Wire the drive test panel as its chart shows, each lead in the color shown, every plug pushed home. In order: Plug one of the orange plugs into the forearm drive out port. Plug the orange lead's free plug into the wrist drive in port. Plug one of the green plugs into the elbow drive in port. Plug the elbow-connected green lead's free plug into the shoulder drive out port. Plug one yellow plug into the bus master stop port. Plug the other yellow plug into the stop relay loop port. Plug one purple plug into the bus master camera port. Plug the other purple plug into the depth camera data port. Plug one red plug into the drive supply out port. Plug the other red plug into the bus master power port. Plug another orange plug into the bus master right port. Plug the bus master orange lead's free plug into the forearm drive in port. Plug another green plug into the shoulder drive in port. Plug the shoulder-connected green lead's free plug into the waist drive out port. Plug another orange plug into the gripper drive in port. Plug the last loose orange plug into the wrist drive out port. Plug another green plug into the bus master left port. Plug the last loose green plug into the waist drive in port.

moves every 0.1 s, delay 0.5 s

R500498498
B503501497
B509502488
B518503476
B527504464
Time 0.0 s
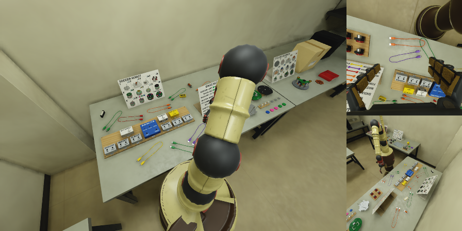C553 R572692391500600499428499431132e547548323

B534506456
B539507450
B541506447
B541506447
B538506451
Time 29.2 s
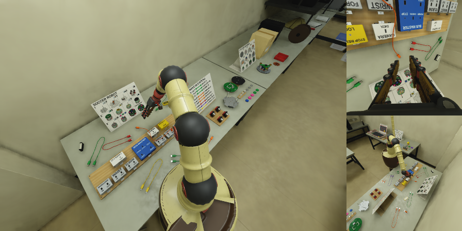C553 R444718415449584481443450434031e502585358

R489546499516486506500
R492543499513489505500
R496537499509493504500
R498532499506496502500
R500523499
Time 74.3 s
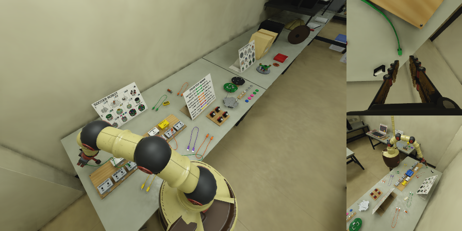C553 R339749330439579501476483404031e438606308

R503500500e499508501
hold
hold
hold
hold
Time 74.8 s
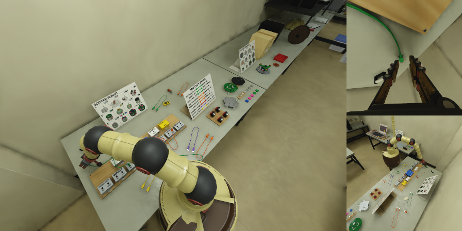C553 R339758330440580503472482406031e437615308

R503499499
R503498499
hold
hold
hold
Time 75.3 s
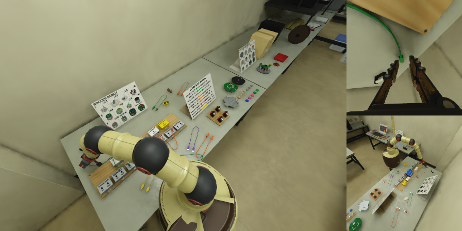C553 R338756330440580503472482406031e437614308

hold
R502499500
R501501501500499500500
R500503502
R500504502
R500503502500499500500
R500502502
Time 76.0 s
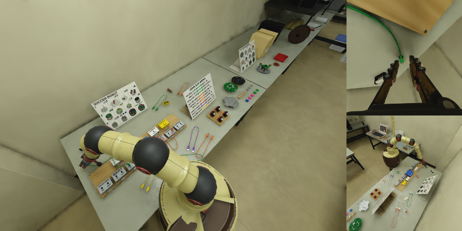C553 R339757330440580503472482406031e437614308

R501503501
R500503501
R500503502500499500500
R501504502
R499502502
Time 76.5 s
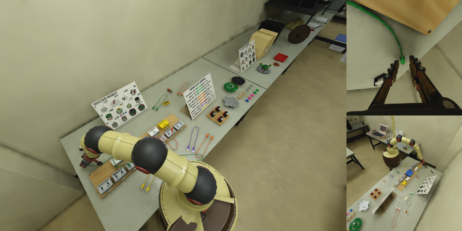C553 R338759332440580502474482405031e435616309

R498501500
R497501500
R496500500
R497501500
R498502500
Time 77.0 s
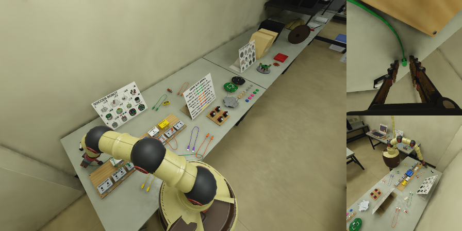C553 R337762333440580501475482405031e434619311

R497502501
R502498499
R503499499
hold
hold
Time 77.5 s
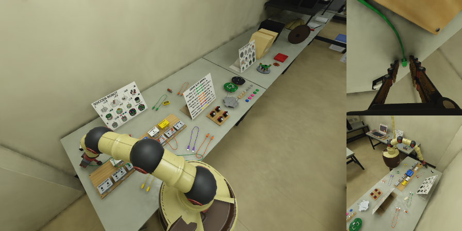C553 R334763333440580501475482405031e433621311

hold
hold
R502499499500500500490
R503499499500500500490
R503498499500500500490
hold
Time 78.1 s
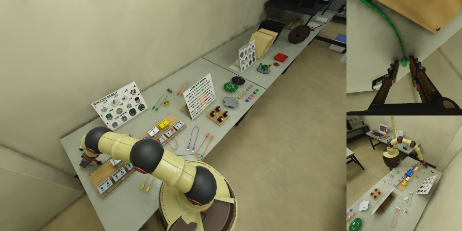C553 R334763333440580501475482405031e433621311

R503498500501500500472
hold
hold
hold
hold
hold
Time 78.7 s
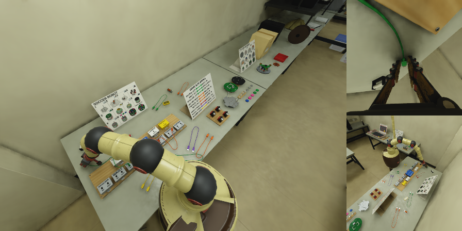C553 R334763333440580501475482405021e433621311

hold
hold
hold
R502496499
R502491499
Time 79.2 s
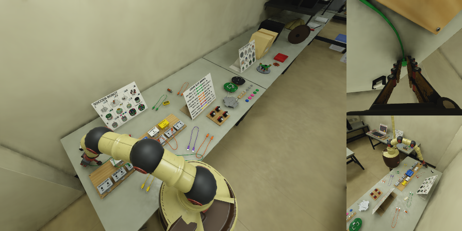C553 R334763333440580501475483405015e433621311

R501483499
R502476499
R502477499
R503482499
R502490499
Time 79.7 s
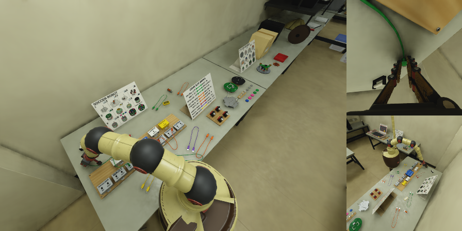C553 R335762333440580501475483405015e433620311

hold
hold
R503498499
hold
R503496499
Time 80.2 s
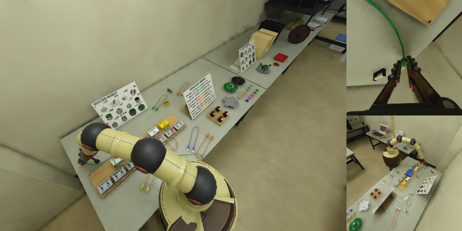C553 R334753333440580501475483405015e434612310

R503488499501499500500
R503478499504498499500
R505469497509495497500
R509467494515491495500
R512467492519489493500
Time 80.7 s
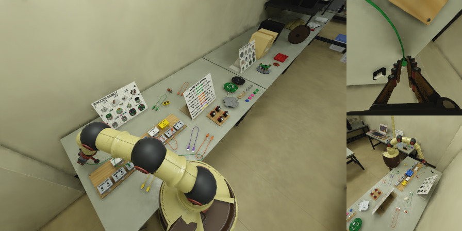C553 R334753333440580501475483405015e434611310

R515469490522487491500
R518474488523487489500
R521480486522487488500
R523486484521488486500
R525489483521488485500
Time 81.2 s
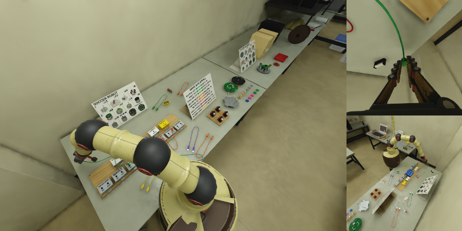C553 R337739331444583510486503401015e438599304

R526493482521489483500
R527495482519491481500
R528496481517493479500
R528497481516494477500
R529498480513496475500
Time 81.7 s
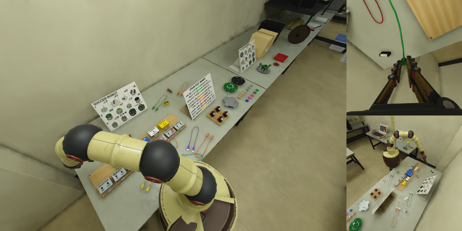C553 R346729325458585531514540409015e441588291

R529499480511498473500
R530499480508500472500
R531500479505502472500
R530499479502504472500
R531500479501505471500
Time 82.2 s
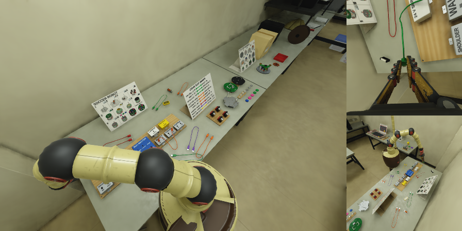C553 R360728315485584552544553428015e435586277

R532500477499505471500
R532502476498505472500
R529507478497505475500
R526515482497505478500
R519523489498504484500
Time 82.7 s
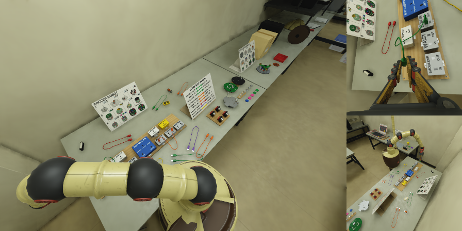C553 R375727305527576559564532430015e428597268

R511528495499502491500
R505524498499501497500
R503516500
R502507500
R503501500500500500500
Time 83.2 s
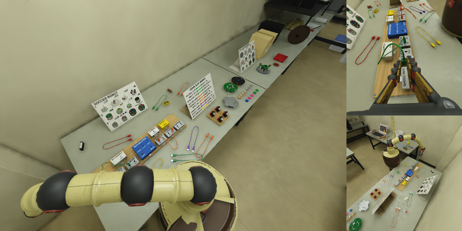C553 R388733295560561552565502424015e422617265

R502499500
hold
hold
R501500499
R500501499
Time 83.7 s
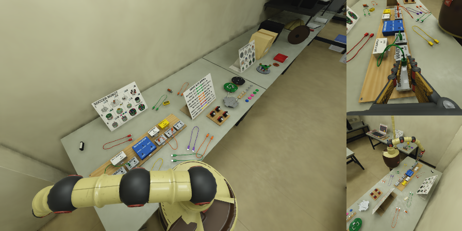C553 R389741294562559551564499423015e421626265

R499503499500501500500
R499503499
R499503499500501500500
R500503499
R500503499
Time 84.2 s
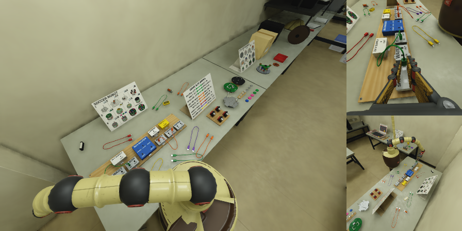C553 R388742294563559551564499423015e421627265

R502502500500500500500
R503501501
R503501501
R503501501
R503501501
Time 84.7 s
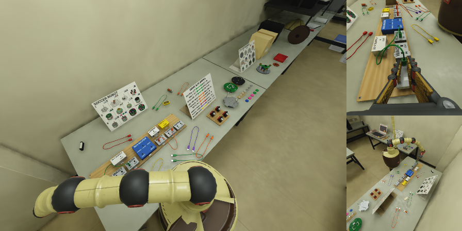C553 R387745294563559550563499422015e420631265

R502501501
R501502500
R501503500
R501504500499500501500
R502505500
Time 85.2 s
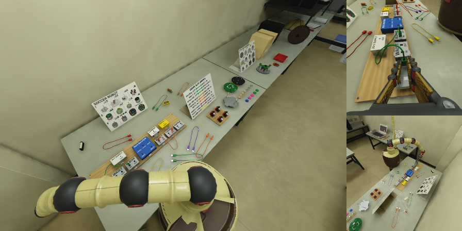C553 R388747294564558550563498422015e420633265

R502505500499500502500
R502505500499500502500
R503507500498500503500
R503509501
R503510501
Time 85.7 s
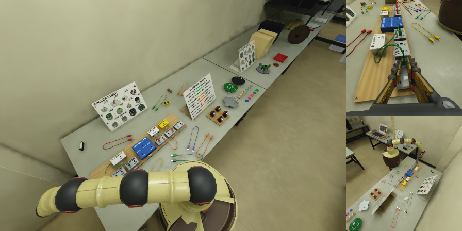C553 R387748294564558550563498422015e420635266

hold
hold
R503502500
R503499500498499502516
hold
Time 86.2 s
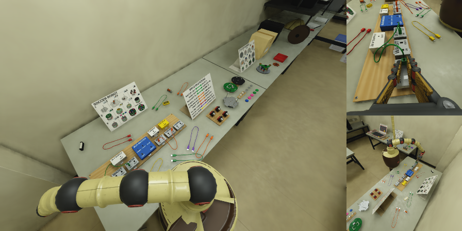C553 R387750294563560550563498422015e419636266

R503499500499500501500
hold
hold
R502498500
hold
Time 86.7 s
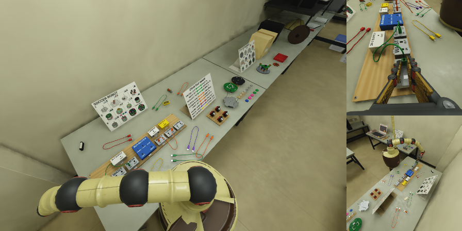C553 R387750294562561549563498422015e420634266

hold
R501497499
R495489495
R488479489
R483466484498500502500
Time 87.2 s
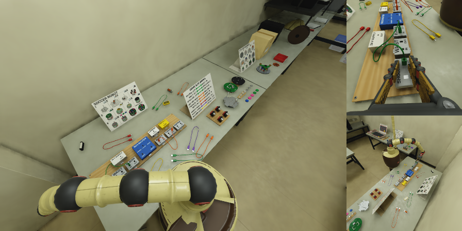C553 R388750294562561549563498422030e420633266

R484456483494501502500
R493446488489502504500
R505443496484503506500
R518448511481503507500
R528459524480503508500
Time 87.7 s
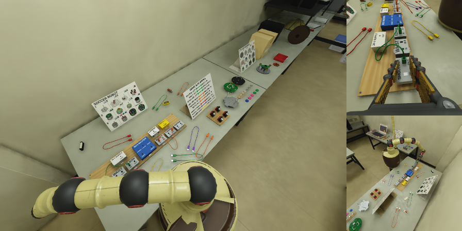C553 R384743290562562548563498422031e421630264

R534473534479503509500
R534483540478502510500
R536492542478501511500
R537497541479501512500
R543498533480500513500
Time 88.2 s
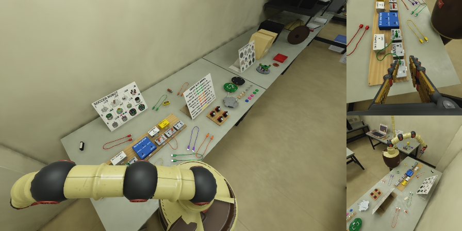C553 R388717293554581523561481423031e429593274

R549498523480499513500
R554497508481499514500
R556498495482498515500
R556500484483497515500
R555503477484496515500
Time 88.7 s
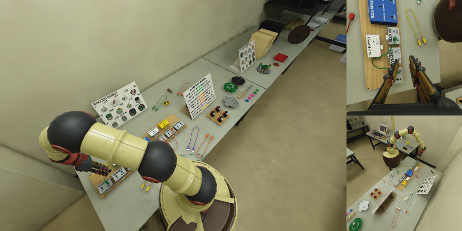C553 R405715311537593492565468432031e447570297

R553514477485496515500
R550526481486496516500
R541542488487495515500
R529553496489495514500
R519556500491496512500
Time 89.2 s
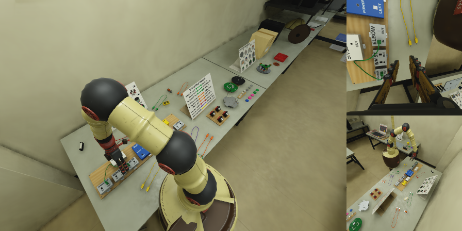C553 R432715307512592462577467445031e466559309

R514553502493497511500
R510545501496498508500
R507537500499499505500
R504526500
R502517499
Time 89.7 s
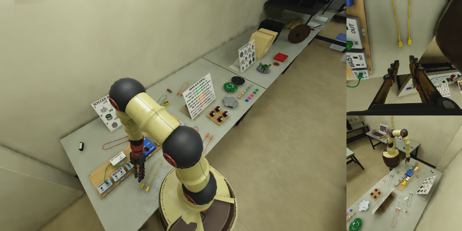C553 R451740302492581441588478458031e470578328

R501508500501500500500
R501503500500500500500
Re484500516
R501498500
hold
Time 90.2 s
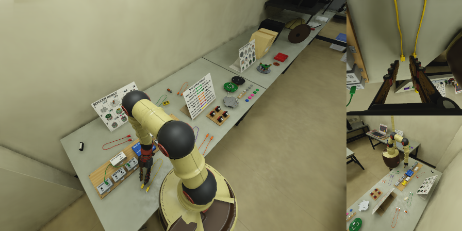C553 R453756302488578439590483460031e468598337

hold
R501499499
R500501498
R500502497
R499503497
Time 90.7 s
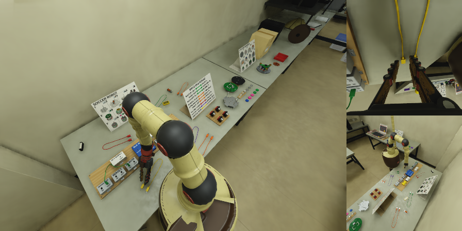C553 R453757302488578439590483460031e468599338

R499503497500501501500
R500503497499501501500
R500503496
R500503496
R500503496500501500500
R500503497
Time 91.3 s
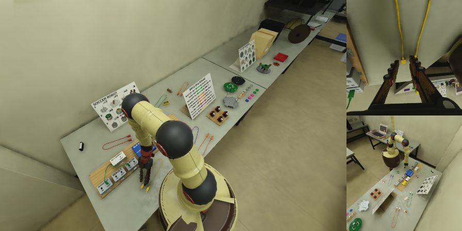C553 R452758301488578439590483460031e467600337

R499503497
R499502496
R499501495
R499501495
R499502495
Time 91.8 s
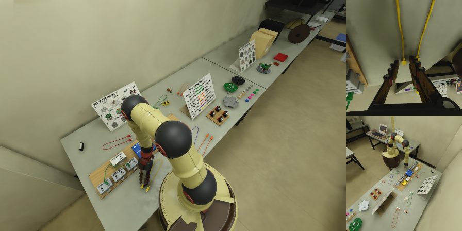C553 R452761299487577438589483459031e466603337

R501499500
hold
hold
hold
hold
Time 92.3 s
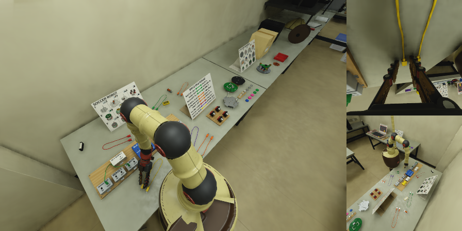C553 R450762297487578438589482459031e464604335

hold
R501499500500500501469
hold
R501498500
hold
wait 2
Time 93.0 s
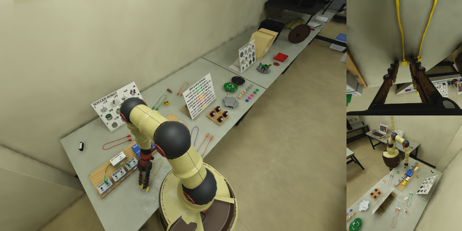C553 R451762297487577438589483459031e465604336

hold
hold
hold
hold
hold
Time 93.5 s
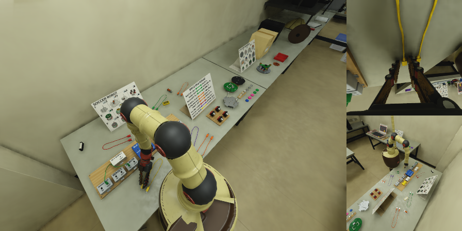C553 R451762297486577438589483459017e465604336

R501497500
R501493500
R502486499
R502479499
R501478499
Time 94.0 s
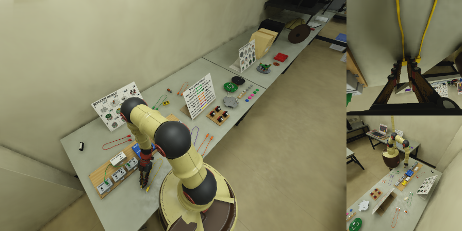C553 R451762297486577438590483459015e465604336

R501481500499500500500
R501488500
R501494501
hold
hold
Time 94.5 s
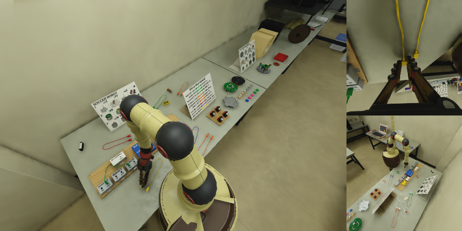C553 R451755297486578439589483458015e467597334

R501496499
R501482498
R501465496498498498500
R500451488494495493500
R499446481491491488500
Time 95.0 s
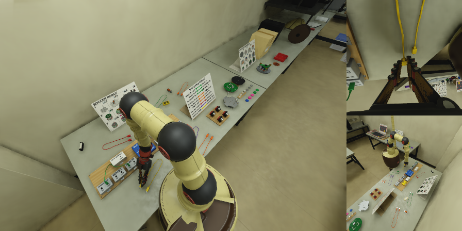C553 R451752297486577438589483459015e468595333

R497449476492488483500
R497455475495486479500
R498462476499486476500
R500466479504487476500
R501468483509488477500
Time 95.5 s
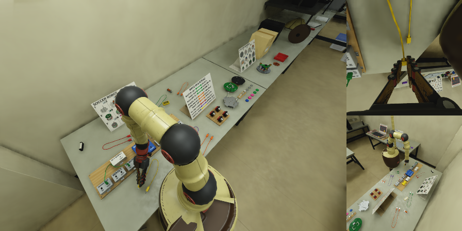C553 R450732292500573432590470468015e467580327

R501469487514489478500
R501470490517490480500
R501471492520491482500
R501472494522492485500
R500472496524493487500
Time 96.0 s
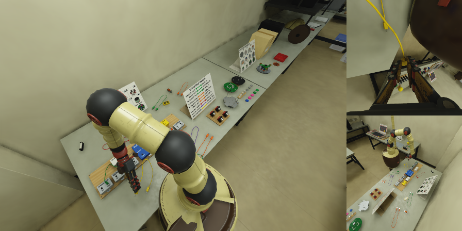C553 R450715282540569440578440482015e458569307

R501473497526495490500
R501473498527496493500
R502473498528496495500
R501473499528497497500
R501473499528498499500
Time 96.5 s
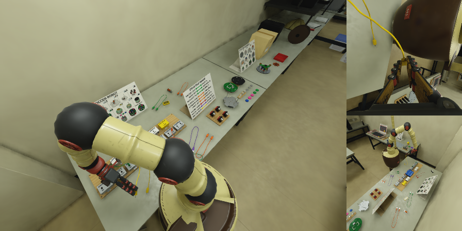C553 R450700279568569474561428468015e455562287

R501472500528498502500
R501470501528499504500
R501468501527500506500
R501466501526501507500
R501462501525501508500
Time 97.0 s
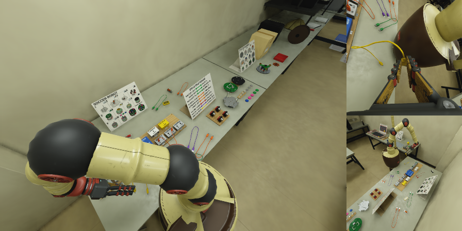C553 R449687278573567513559448439015e460555272

R501452501518500506500
R502442501510500504500
R502438501
R502440501
R502448500
